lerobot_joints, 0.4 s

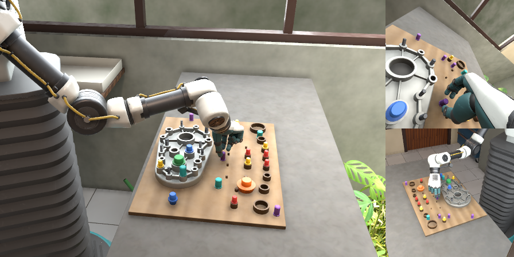R joints 32 8 68 36 -72 -48, 589 -219 50, 4 4 -100, 73 68 5, 23, tips 15 28 124, 24 66 126, 6 66 125, -10 40 66, -21 39 60. Torso joints 418. Base. Camera 205 -1111 687, 26 82 -50, 95 -30 0
{"j1.pos": 31.9, "j2.pos": 8.5, "j3.pos": 68.1, "j4.pos": 36.2, "j5.pos": -71.9, "j6.pos": -48.1, "grip.pos": 23, "thumb_x.pos": 14.7, "thumb_y.pos": 28.4, "thumb_z.pos": 124.2, "index_x.pos": 24.0, "index_y.pos": 66.2, "index_z.pos": 125.7, "middle_x.pos": 6.0, "middle_y.pos": 65.6, "middle_z.pos": 125.2, "ring_x.pos": -9.8, "ring_y.pos": 40.3, "ring_z.pos": 65.8, "little_x.pos": -21.3, "little_y.pos": 39.1, "little_z.pos": 59.6, "t1.pos": 418.4, "forward.pos": 0.0, "left.pos": 0.0, "turn_left.pos": 0.0}

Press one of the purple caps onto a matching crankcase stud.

{"j1.pos": 31.9, "j2.pos": 8.4, "j3.pos": 66.0, "j4.pos": 36.6, "j5.pos": -70.1, "j6.pos": -49.6, "grip.pos": 10, "thumb_x.pos": 14.8, "thumb_y.pos": 34.8, "thumb_z.pos": 124.3, "index_x.pos": 24.1, "index_y.pos": 56.6, "index_z.pos": 125.3, "middle_x.pos": 6.0, "middle_y.pos": 58.5, "middle_z.pos": 125.3, "ring_x.pos": -9.8, "ring_y.pos": 40.4, "ring_z.pos": 66.2, "little_x.pos": -21.4, "little_y.pos": 39.3, "little_z.pos": 58.8, "t1.pos": 418.4, "forward.pos": 0.0, "left.pos": 0.0, "turn_left.pos": 0.0}
